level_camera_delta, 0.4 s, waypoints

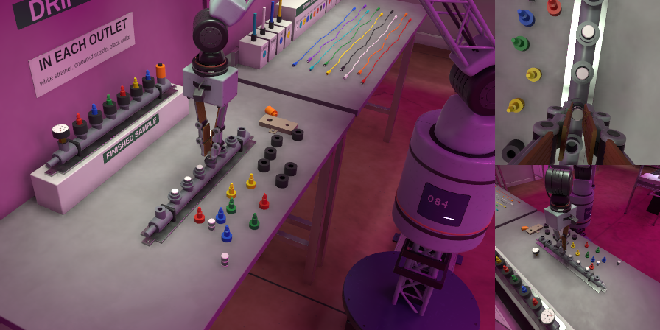R -68 816 1197, 0 100 0, -89 0 46, 17. Base. Camera 919, 2 59 81, 100 -4 0

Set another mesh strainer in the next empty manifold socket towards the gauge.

R500509500500500500497 B500500500
